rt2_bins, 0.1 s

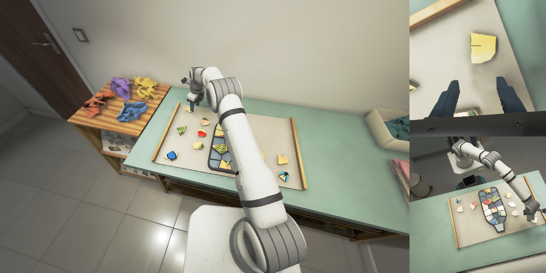R 747 283 74, 5 11 -99, 90 -43 -1, 53. Base. Camera -1 157 739, 62 5 -79, 9 -100 0

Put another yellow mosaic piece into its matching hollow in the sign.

0 134 135 125 129 127 126 133 128 128 128
